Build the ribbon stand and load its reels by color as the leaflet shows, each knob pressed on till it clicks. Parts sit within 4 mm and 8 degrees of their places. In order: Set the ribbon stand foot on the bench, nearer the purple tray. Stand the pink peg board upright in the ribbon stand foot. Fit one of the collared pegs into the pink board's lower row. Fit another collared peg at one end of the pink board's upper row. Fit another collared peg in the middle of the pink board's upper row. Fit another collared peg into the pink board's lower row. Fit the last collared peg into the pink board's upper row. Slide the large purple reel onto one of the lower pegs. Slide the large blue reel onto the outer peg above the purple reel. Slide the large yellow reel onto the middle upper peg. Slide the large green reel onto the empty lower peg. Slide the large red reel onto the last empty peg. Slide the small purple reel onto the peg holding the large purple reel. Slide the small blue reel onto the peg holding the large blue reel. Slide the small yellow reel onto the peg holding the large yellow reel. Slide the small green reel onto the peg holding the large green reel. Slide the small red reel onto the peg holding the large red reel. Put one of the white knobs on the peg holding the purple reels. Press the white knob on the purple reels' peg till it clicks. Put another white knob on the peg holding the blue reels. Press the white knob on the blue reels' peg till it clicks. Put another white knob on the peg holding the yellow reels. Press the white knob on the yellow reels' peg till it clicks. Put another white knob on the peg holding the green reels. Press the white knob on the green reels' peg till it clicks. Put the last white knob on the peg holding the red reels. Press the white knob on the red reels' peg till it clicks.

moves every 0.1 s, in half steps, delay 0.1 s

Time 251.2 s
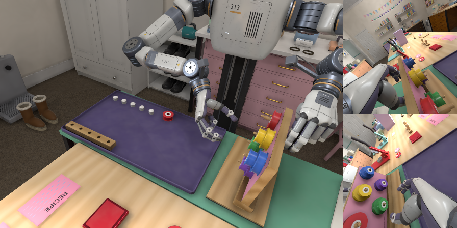C537 R542608381578537449437546437062t515508624i524585625m506586625r490540566l479539559e464590480 L575591350474595482545529585046t515484624i524423625m507423625r490460566l479461559e677533400

R456494539522500532500e472446494
R454494541524502533500
R454496540524502531500
R456496539524502531500
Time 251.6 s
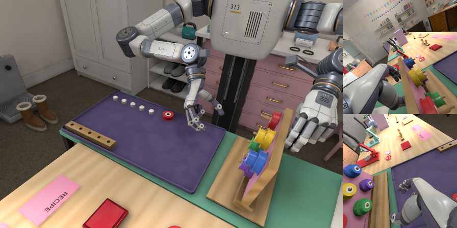C537 R532608390566560455426540445062t515508624i524585625m506586625r490540566l479539559e458580479 L575591350474595482545529585046t515484624i524423625m507423625r490460566l479461559e677533400

R456496539524502531500
R456496539524502531500
R456496539524502531500e493460487
R458496539524502533500e494462485
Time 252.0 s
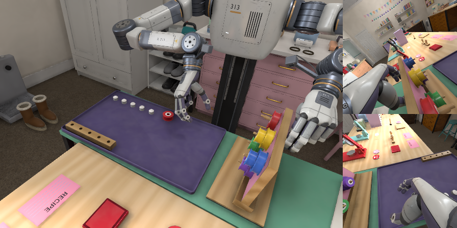C537 R522608399550580466418531453062t515508624i524585625m506586625r490540566l479539559e455573479 L575591350474595482545529585046t515484624i524423625m507423625r490460566l479461559e677533400

R458496539524504533500e496466484
R457498537522502532500e499472488 Li500501500
R455498537522502532500e500476490
R456498539524502531500e499468488
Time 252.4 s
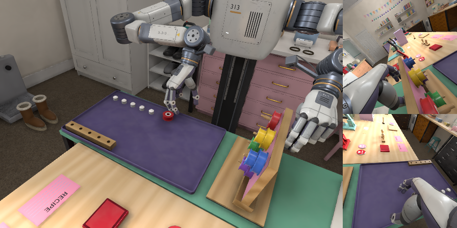C537 R513607407529593479411519459062t515508624i524585625m506586625r490540566l479539559e454566476 L575591350474595482545529585046t515484624i524423625m507423625r490460566l479461559e677533400

R460502538524504531500e496452484
R463514533521502530500e500442482
R466526529518502527500e500444484
R476532520512502516500e505464486
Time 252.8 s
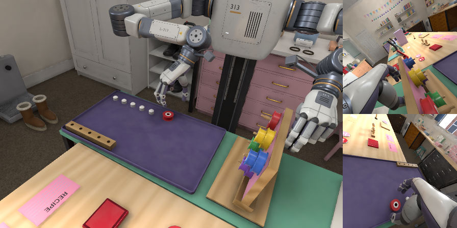C537 R503609416508600494408505462062t515508624i524585625m506586625r490540566l479539559e454557474 L575591350474595482545529585046t515484624i524423625m507423625r490460566l479461559e677533400

R488532509506502507500e502478491 Li499499499
R497522503e503486493
Re503494495 Li500499500
hold
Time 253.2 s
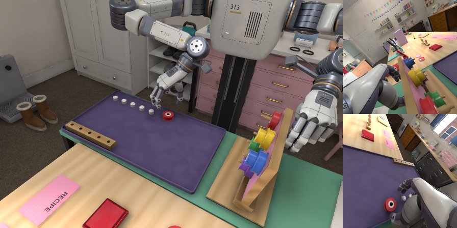C537 R499615418500600499407500463062t515508624i524585625m506586625r490540566l479539559e454551472 L575591350474595482545529585046t515484624i523423625m507423625r490460566l479461559e677533400

R500500500
hold
hold
hold
R500516500502500501500t500505500i500495500m500495500
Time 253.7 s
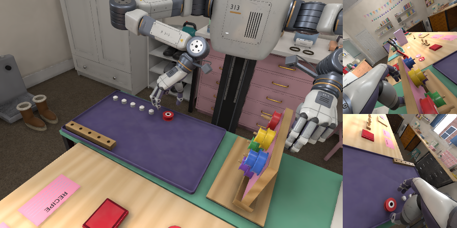C537 R499615418500600499407500463062t515508624i524585625m506586625r490540566l479539559e454551472 L575591350474595482545529585046t515484624i523422625m507423625r490460566l479461559e677534400

R500530500
R500536500t500505500i500495500m500495500
R500532500i500499500m500499500 Li501501500
R500530502t500507500i499497500m500497500r500500498l500500499
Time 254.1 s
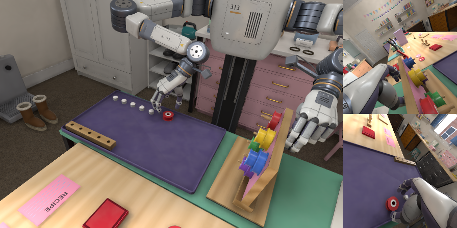C537 R499619418500600500407500463053t515512624i524580625m506581625r490540566l479539559e455554471 L575591350474595482545529585046t515484624i523422625m507423625r490460566l479461559e677534400

R500528500t500501500i500499500m500499500r500501500l500499500
R500524500t500505500i500496500m500497500r500500499l500500499
R500520500t500498500i500501500m500500501r500500501l500500501
R500512500
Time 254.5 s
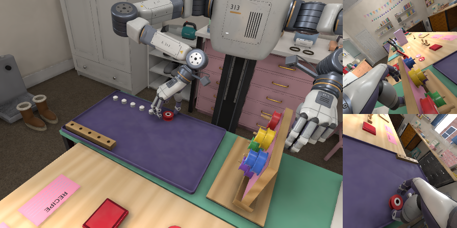C537 R499625418500600500407500463048t515516624i524578625m506579625r490540566l479539559e455557471 L575591350474595482545529585046t515484624i524423625m507423625r490460566l479461559e677534400

Rm500501500
hold
Li499500500
Rt500505500i500495500m500495500
hold
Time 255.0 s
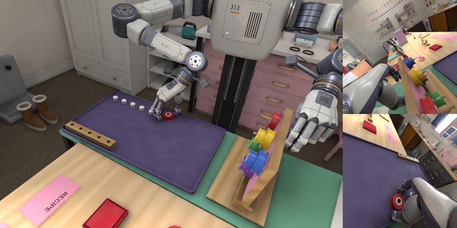C537 R499627418500600500407500463050t515515624i524579625m506579625r490540566l479539560e456558471 L575591350474595482545529585046t515484624i524423625m507423625r490460566l479461559e677534400

Rt500505500i500495500m500495500
Rt500504500i500495500m500495500
Rt500504500i500495500m500495500
Rt500504500i500495500m500495500
Rt500502500i500499500m500499500 Li501500500
Rt500507499i500498499m500498499r500500499l500500499
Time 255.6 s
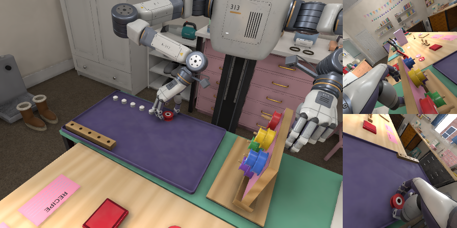C537 R499627418500600500407500463037t515520625i524571626m506572626r490540566l479539560e456558471 L575591350474595482545529585046t515484624i523423625m507423625r490460566l479461559e677534400

Rt501511498i499496499m500496498r500500497l500500497
Rt501513497i499495499m500495498l501500497 Li501500500
Rt501513497i499494499m500493498r500500497 Li500500501
Ri499493499r500500497l501501498
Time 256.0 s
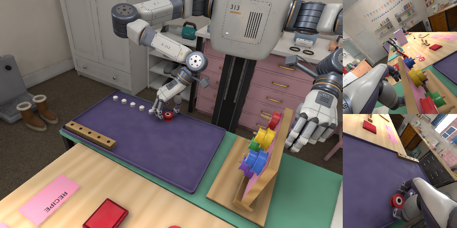C537 R499627418500600500407500463035t515522624i524572625m506572625r490540564l479539557e456558471 L575591350474595482545529585046t515484624i524423625m507423625r490460566l479461559e677534400

Rr500500497l501500498
Rr500500497l500500498
R500496500r500500497l500500498
R500478500 Li500501499
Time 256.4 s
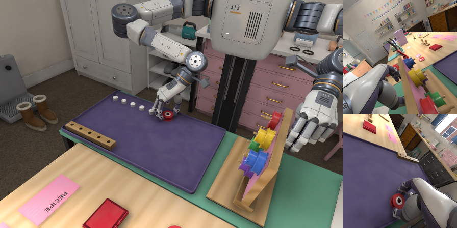C537 R499627418500600500407500463035t515521624i523571626m506571625r490540560l479539555e456558471 L575591350474595482545529585046t515484624i524423626m507423625r490460566l479461559e677534400

R502456500500500498500r500501497l500501498e496472501
R509440496496500493500
R518434490491498486500
R525444484485498479500r499501499l500501499 Li500499500
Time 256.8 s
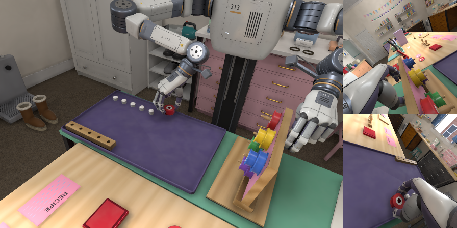C537 R501617418503600498407502463035t515521624i523571626m506571625r491541557l479540552e455554471 L575591350474595482545529585046t515484624i524424625m507423625r490460566l479461559e677533400

R534460478480498474500
R538472477479498470500
R540478476478496468500r500501499l500501499e488502521
R539478474478496468500 Li501499500
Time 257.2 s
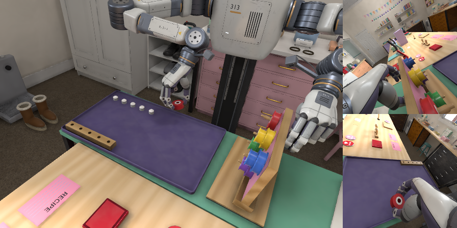C537 R509609413522596485409514460035t515521624i523571626m506571625r490541557l478541552e452553475 L575591350474595482545529585046t515484624i523423625m507423625r490460566l479461559e677533400

R537478475478496468500
R540478476478496468500
R539478474476496469500
R539478474476498469500
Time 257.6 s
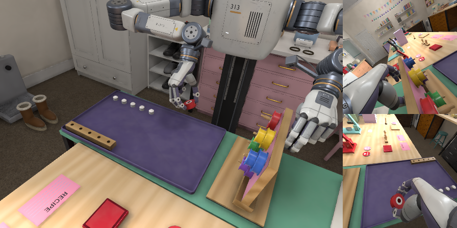C537 R518604407543586472415528455035t515521624i523571626m506571625r490542556l478542551e450555479 L575591350474595482545529585046t515484624i524423625m507423625r490460566l479461559e677533400

R540480476478498468500
R540480476478496468500
R539480474478496468500e499524513
R541480474476496469500e500526510
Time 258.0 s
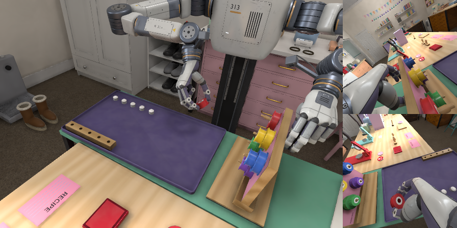C537 R527599401561568461424538448035t515521624i523571626m506571625r490542556l478542551e450560482 L575591350474595482545529585046t515484624i524423625m507423625r490460566l479461559e677533400

R541480474476498469500e502530508 Li499500500
R541482474478496468500
R541482474478496468500
R541482474478498468500
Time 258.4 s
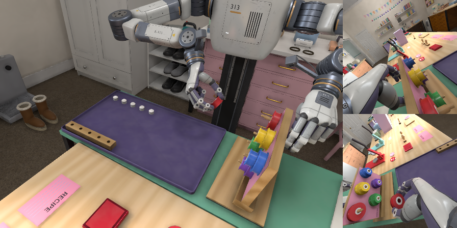C537 R536594395576546453435545439035t515521624i523571626m506571625r490542556l478542551e451566483 L575591350474595482545529585046t515484624i523423625m507423625r490460566l479461559e677533400

R543482474478498468500e521562501
R549486470478496468500e536584498
R554492467479498472500e552600494 Li501500500
R559504464485498479500e568602484
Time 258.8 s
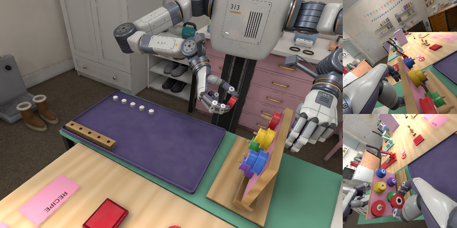C537 R546590389584521450447549430035t515521624i523571626m506571625r490542556l478542551e455578483 L575591350474595482545529585046t515484624i523423625m507423625r490460566l479461559e677533400

R559510464491500488500e568582476
R549516470495500495500e554550475
R536512479e536526479
R518508490e520512487
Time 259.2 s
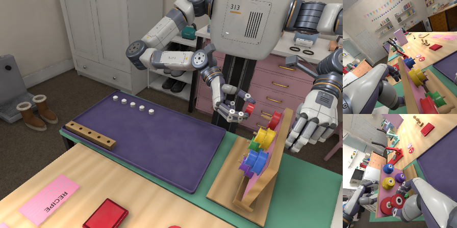C537 R557592383586511450451548427035t515521624i523571626m506571625r490542556l478542551e468595478 L575591350474595482545529585046t515484624i524423625m507423625r490460566l479461559e677533400

R505504497e507504494
hold
R500500500
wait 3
R507500496500502498500
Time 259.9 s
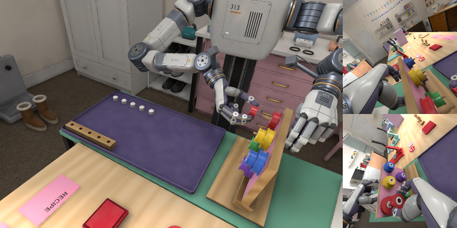C537 R559592382586511450451548427035t515521624i523571626m506571625r490542556l478542551e470596477 L575591350474595482545529585046t515484624i524423625m507423625r490460566l479461559e677533400

R515500492499504496500e528524496
R520500489e534530496
R518500490500502498500e532526495 Li500500501
R516502490
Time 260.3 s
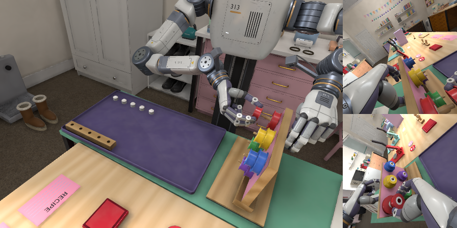C537 R562592380585509448451549428035t515521624i523571626m506571625r490542556l478542551e475600476 L575591350474595482545529585046t515484624i524423625m507423625r490460566l479461559e677533400

R514502491
R516502490
R520502489
R522502489
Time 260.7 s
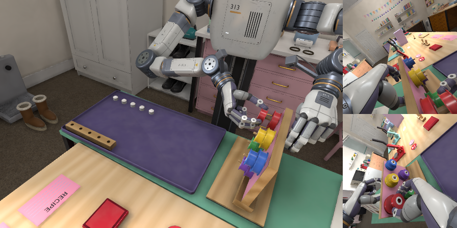C537 R565593378585509448451549428035t515521624i523571626m506571625r490542556l478542551e479602474 L575591350474595482545529585046t515484624i524423626m507423625r490460566l479461559e677533400

R520502487 Li500501499
hold
R506500499
Rt500512498i500494499m500494499r500501500
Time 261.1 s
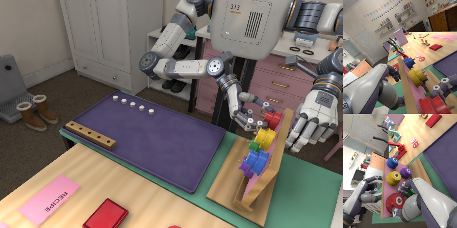C537 R568593376585509448451549428035t515521624i523571626m506571625r490542556l478542551e482603472 L575591350474595482545529585046t515484624i523424625m507423625r490460566l479461559e677533400

R500500500 Li500499500
Rt500509499i500495499m500495499
Rt500503500i499498500m500498500
Rt500499500i499501500m500501500r500499500
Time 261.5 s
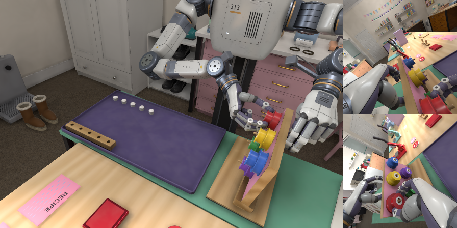C537 R568593376585509448451549428035t515521624i524571626m506571626r490543556l478542551e482603472 L575591350474595482545529585046t515484624i523423625m507423625r490460566l479461559e677533400

Rt501497500i499504500m500503500 Li501499500
Rt501495500i500506500m500505500
Rt500488499i500513499m500513499r500499502l500498503
Rt500491500i500510500m500510500r500499506l500499503
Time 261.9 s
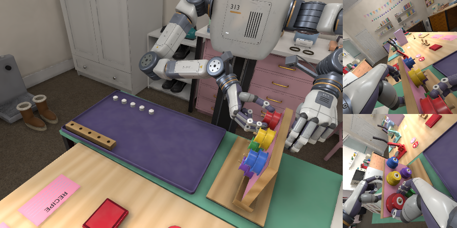C537 R568593376585509448451549428044t516517625i523576626m506575626r490542556l478542551e482603472 L575591350474595482545529585046t515484624i524423625m507423625r490460566l479461559e677533400

Rt500495500i500506500r500499505l501498506
Rt500499500m500501500l500499503
Rr500500502l500500502 Li500499500
R497498503r500500502l501499503
R480494513l501499503e478490509
